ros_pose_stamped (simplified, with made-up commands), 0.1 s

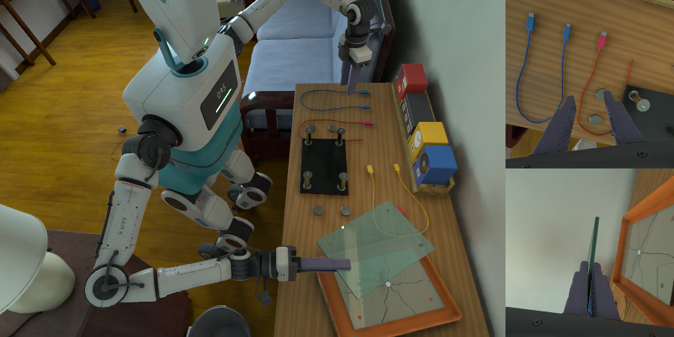R 574 -284 133, 94 34 -3, -2 -2 -100, 6. L 454 318 177, 0 0 -100, 59 -81 0, 44. Base. Camera 524 -527 861, -31 50 -81, 92 37 -12
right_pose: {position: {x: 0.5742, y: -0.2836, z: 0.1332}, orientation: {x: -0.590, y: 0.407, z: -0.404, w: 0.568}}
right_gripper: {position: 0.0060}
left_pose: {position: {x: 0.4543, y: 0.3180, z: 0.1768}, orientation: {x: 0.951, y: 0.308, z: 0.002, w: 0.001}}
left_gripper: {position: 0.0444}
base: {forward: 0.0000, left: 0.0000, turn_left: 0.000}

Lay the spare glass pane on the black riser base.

right_pose: {position: {x: 0.5663, y: -0.2289, z: 0.1428}, orientation: {x: -0.605, y: 0.365, z: -0.364, w: 0.608}}
right_gripper: {position: 0.0000}
left_pose: {position: {x: 0.4537, y: 0.3183, z: 0.1772}, orientation: {x: 0.951, y: 0.308, z: 0.002, w: 0.002}}
